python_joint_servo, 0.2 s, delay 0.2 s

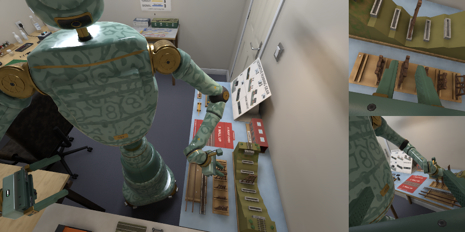R joints 24 51 -26 108 -69 94 -102, 322 -155 1258, -32 95 -7, 95 31 -5, 110. L joints 11 52 -56 104 34 -109 -22, 327 427 921, 28 64 -71, 92 -40 0, 28. Torso joints 526. Base. Camera 580 146 1726, -63 14 -76, 25 97 -3
right.servo_j([0.412, 0.894, -0.445, 1.890, -1.196, 1.647, -1.785])
right.gripper.move(0.110)
left.servo_j([0.201, 0.905, -0.980, 1.810, 0.592, -1.898, -0.389])
left.gripper.move(0.028)
torso.move(0.526)
base.move(0.000, 0.000, 0.000)

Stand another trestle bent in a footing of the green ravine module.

left.servo_j([0.210, 0.863, -1.015, 1.710, 0.528, -1.814, -0.404])
